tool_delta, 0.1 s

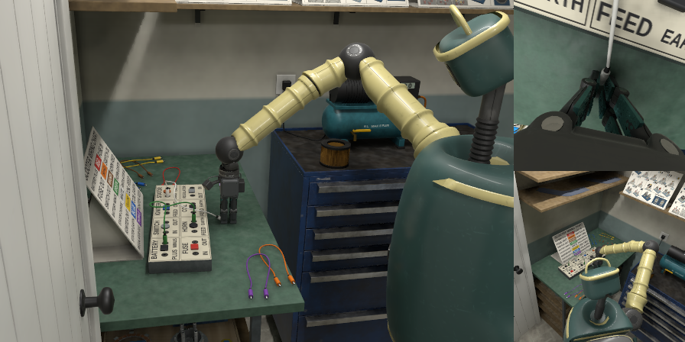R -64 796 1511, 0 100 -1, -13 1 99, 11. Base. Camera 813, 1 38 92, 100 -4 0

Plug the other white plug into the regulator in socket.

R497500500500500500497 B500500500
